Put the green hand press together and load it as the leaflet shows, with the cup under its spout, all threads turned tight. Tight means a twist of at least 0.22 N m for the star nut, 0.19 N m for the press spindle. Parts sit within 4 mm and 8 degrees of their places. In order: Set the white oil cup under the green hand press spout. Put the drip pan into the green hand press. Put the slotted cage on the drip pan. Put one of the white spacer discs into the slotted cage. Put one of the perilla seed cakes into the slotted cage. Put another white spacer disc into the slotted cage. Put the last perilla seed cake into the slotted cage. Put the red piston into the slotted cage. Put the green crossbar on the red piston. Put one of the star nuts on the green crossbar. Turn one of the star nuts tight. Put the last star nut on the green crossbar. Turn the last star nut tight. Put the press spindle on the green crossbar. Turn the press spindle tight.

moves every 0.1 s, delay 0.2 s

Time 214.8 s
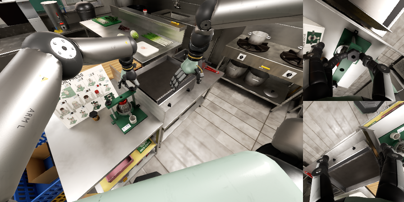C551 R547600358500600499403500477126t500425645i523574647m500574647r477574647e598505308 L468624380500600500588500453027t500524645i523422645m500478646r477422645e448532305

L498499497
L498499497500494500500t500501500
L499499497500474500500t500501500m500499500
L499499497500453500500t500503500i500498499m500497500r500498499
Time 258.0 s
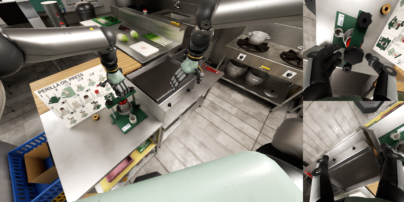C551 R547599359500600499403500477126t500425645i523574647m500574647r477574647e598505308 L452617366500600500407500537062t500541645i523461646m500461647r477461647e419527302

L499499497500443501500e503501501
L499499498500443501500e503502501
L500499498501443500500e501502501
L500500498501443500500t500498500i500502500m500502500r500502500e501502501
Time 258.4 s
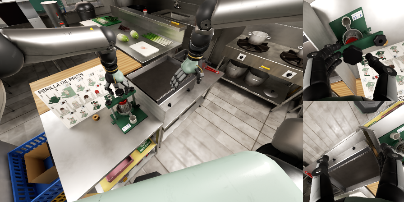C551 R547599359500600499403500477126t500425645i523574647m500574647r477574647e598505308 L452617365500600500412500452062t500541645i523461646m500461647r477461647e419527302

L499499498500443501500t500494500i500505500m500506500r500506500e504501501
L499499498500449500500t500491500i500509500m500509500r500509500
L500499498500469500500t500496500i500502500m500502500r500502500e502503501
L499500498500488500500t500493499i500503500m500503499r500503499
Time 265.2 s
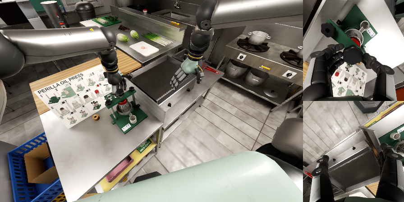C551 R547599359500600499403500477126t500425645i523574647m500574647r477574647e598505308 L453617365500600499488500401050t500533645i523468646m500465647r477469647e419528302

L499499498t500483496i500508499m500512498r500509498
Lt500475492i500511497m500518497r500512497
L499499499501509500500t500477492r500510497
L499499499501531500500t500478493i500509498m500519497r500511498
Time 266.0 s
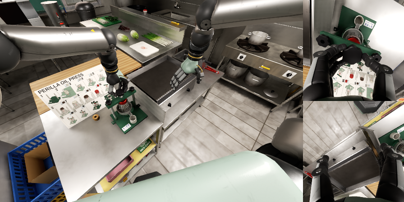C551 R547599359500600499403500477126t500425645i523574647m500574647r477574647e598505309 L452618365500600500430500428047t500530645i523475646m500465647r477475646e421523301

L500499499500558500500t500485496m500514498e514487498
L500499499500556500500t500486497r500505499
L501499498500556499500i500503500
L501500498500554499500t500487497m500513498e505500501
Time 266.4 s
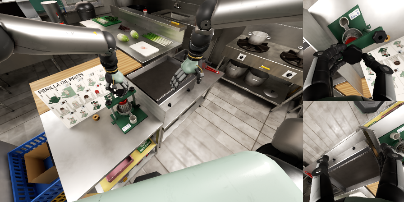C551 R547599359500600499403500477126t500425645i523574647m500574647r477574647e598505308 L452618366500600500400500508048t500530645i523475646m500465647r477475646e425516299

L500500498500554500500r500504499e503503502
L500500497499555500500i500502499m500512498e502505503
L501500497499554500500t500488497r500503499e502506503
L500500497499554499500i500501499e502503501
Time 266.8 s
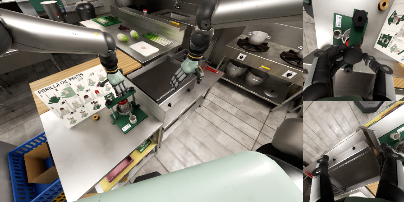C551 R547600359500600499403500477126t500425645i523574647m500574647r477574647e598505308 L452618366500600500439500579048t500531645i523475646m500465647r477475646e426516299

L500500496499555499500e501503501
L500500496500555499500t500487497i500502500e501504502
L500500496500554499500t500486496r500504499e501504502
L499500496499555500500t500485496e502505503
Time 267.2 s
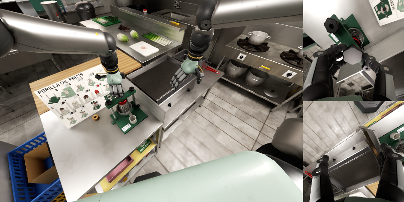C551 R547599358500600499403500477126t500425645i523574647m500574647r477574647e598505308 L453618366500600500517500598048t500531645i523475646m500465647r477475646e426516298

L499500496499555500500i500502499e502505503
L499500496499554500500e502504502
L498500496500555500500e503501501
L498500496500555500500e503501501
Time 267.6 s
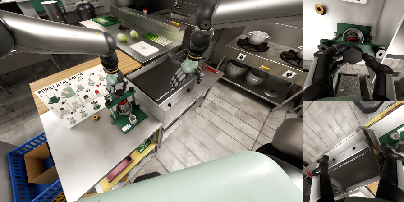C551 R547600359500600499403500477126t500425645i523574647m500574647r477574647e598505308 L453618366500600500585500553048t500531645i523475646m500465647r477475646e426516299

L498499496499554500500e503503502
L497500497499555500500e506500501
L497500497500557500500
L497499497500544500500t500492499i500501500m500507499r500502500
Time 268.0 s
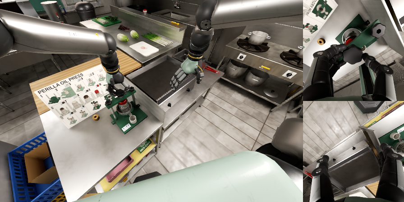C551 R547599359500600499403500477126t500425645i523574647m500574647r477574647e598505308 L453618366500600500596500472048t500531645i523475646m500465647r477475646e427515299

L497499498500521500500t500500501i500500501m500500501r500500501
Lt500501500i500499500m500499500r500499500
L497500498500499500500
L498500498t500500499i500498499m500499499r500499499
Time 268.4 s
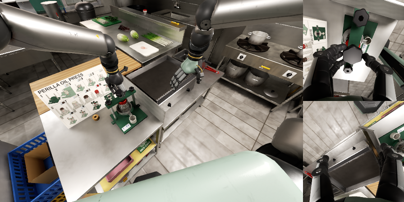C551 R547599359500600499403500477126t500425645i523574647m500574647r477574647e597505308 L453618365500600500577500436051t500533645i523474646m500464648r477474647e429512298

L499500498500498500500t500500499i500498500m500498500r500498500
L500499499500486500500t500504500i500494500m500495500r500494500e496510504
L500499499500465500500t500509500i500489501m500493500r500488501e487521508
L499500499500451501500t500509500m500495500e483529509
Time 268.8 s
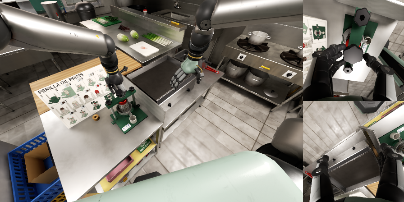C551 R547599359500600499403500477126t500425645i523574647m500574647r477574647e598505309 L453618365500600500583500444054t500534645i523472646m500462647r477472646e428514298

L498500498500446501500t500505500m500498499r500492500
L499500498500446501500i500496500m500501500
L500499498500446501500i500498500m500502500
L500499498500446500500m500503500
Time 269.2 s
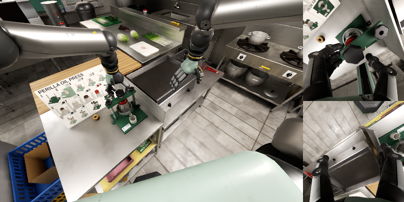C551 R547600359500600499403500477126t500425645i523574647m500574647r477574647e598505308 L453619366500600500598500519065t500541645i523462647m500458647r477462647e422523301

L499499499501446500500
L499500499500446501500t500496500i500504500m500503500r500504500e502506502
L498500499500445501500t500493500i500507500m500505500r500507500e506501502
L499499498500457501500t500490500i500510500m500508500r500510500
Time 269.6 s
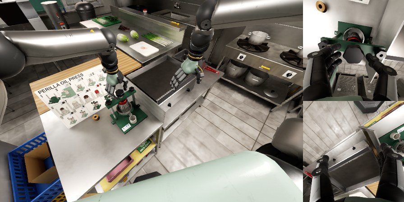C551 R547600359500600499403500477126t500425645i523574647m500574647r477574647e598505308 L453619366500600500552500586062t500541645i523462647m500461647r477462647e419528302

L500499498500479500500t500494500i500505500m500510500r500505500
L499499498500493500500t500495500i500505500m500505500r500505500
Lt500499500i500501500m500501500r500501500
Lt500489498i500505499m500505499r500505499
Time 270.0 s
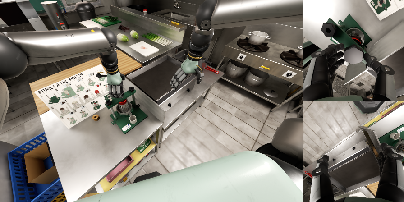C551 R547600359500600499403500477126t500425645i523574647m500574647r477574647e598505308 L452619366500600500513500599050t500535645i523469647m500467647r477469647e419529302

Lt500479495i500509498m500510498r500509498
Lt500472492i500513497m500514497r500512497
L499499497500510500500t500474492m500515497
L499499497500528499500t500473491i500510498m500519496r500510498
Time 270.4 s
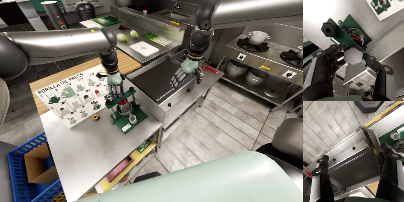C551 R547600359500600499403500477126t500425645i523574647m500574647r477574647e598505308 L452619366500600500514500599048t500532645i523476645m500466647r477476645e419529302

L499499497500540499500
L499499497500544500500m500520496
L499499497500544500500
L499499497500544499500
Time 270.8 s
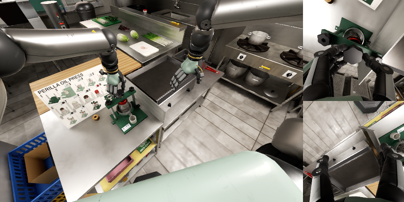C551 R547599358500600499403500477126t500425645i523574647m500574647r477574647e598505308 L453619366500600500561501579047t500532645i523476646m500467647r477477646e421525301

L498499497500544499500
L498499497500542499500
L498499497500538499500e503498500
L498499498501531499500e500504502
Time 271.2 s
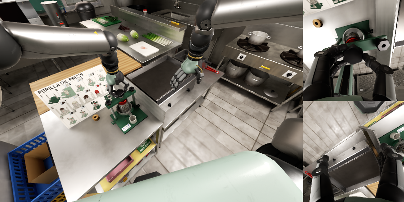C551 R547600359500600499403500477126t500425645i523574647m500574647r477574647e598505308 L453619366500600499597500526047t500532645i523477646m500467647r477477646e423521300

L498499498500526499500
L498499498500521500500e503502501
L498499498500516500500
L499499498500512499500
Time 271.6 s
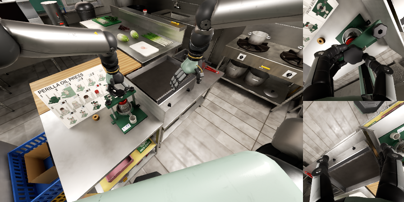C551 R547599359500600499403500477126t500425645i523574647m500574647r477574647e598505308 L453619366499600500599501488046t500531645i523476646m500467647r477479646e423521301

L499499499500508499500i500511496r500505498
hold
hold
Lt500480494i500509498m500514497r500503499
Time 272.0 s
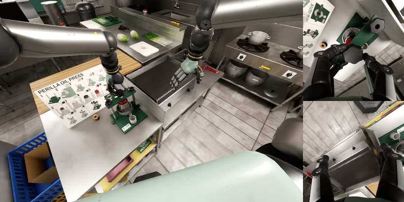C551 R547599359500600499403500477126t500425645i523574647m500574647r477574647e598505309 L453619366500600499598500479046t500531645i523475646m500468647r477480645e423521301

Lt500493499i500503500m500505500r500501500
Lt500501500i500500501m500499500r500499500
Li500499500
L499499500501502500500t500501500m500499500r500499500
